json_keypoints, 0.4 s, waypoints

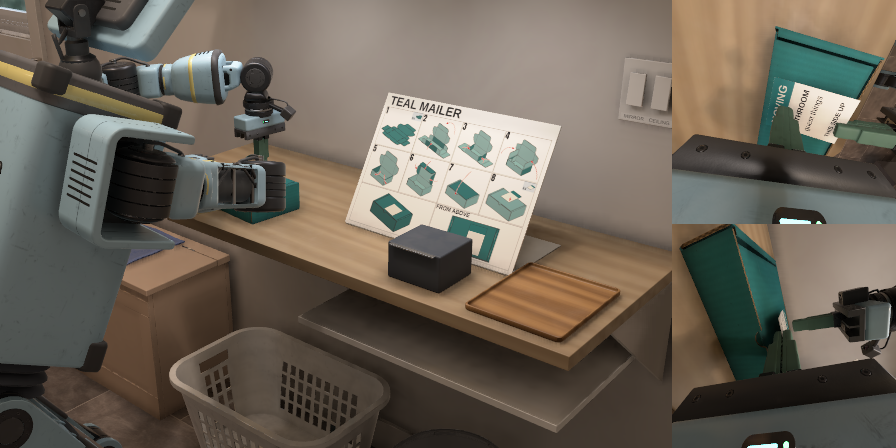R 528 183 83, 97 15 -18, 18 2 98, 0. L 618 177 94, 0 -2 -100, -100 1 0, 0. Base. Camera -548 -1352 738, 62 68 -38, 73 -68 -2
{"right": {"points": [411.8, 164.7, 105.0, 526.6, 182.9, 73.5, 530.2, 183.3, 93.3]}, "left": {"points": [618.3, 178.6, 213.6, 607.9, 176.8, 93.7, 627.9, 176.7, 93.6]}, "base": [0.0, 0.0, 0.000]}

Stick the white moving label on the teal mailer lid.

{"right": {"points": [411.9, 164.6, 105.2, 526.6, 182.8, 73.7, 530.2, 183.2, 93.4]}, "left": {"points": [618.2, 178.1, 209.6, 607.8, 176.7, 89.7, 628.0, 176.5, 89.6]}, "base": [0.2, 0.0, 0.000]}
